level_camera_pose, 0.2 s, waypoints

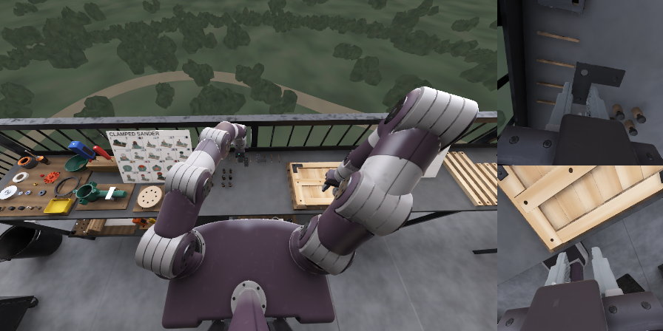R 355 675 299, 1 100 1, 95 0 -31, 34. L -47 798 550, 0 100 0, 2 0 -100, 23. Base. Camera 870, 0 85 53, 100 0 0
R589669325501600501595500469034 L488699388500600500502500400023 B500500500

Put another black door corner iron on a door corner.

L488699388500600500503500400000 B500496500
